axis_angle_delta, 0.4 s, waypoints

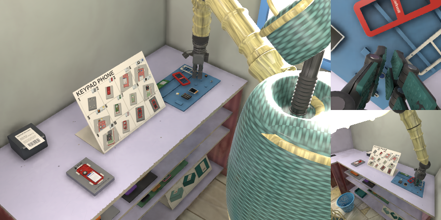R 529 -835 52, 1 0 -100, 18 -98 0, 11. Camera 111 826 1264, 26 -71 -65, -94 -34 1

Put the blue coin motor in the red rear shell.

position: 2.6 15.5 1.1; rotation: -0.03 0.03 -1.00 5.6; gripper: 0.9
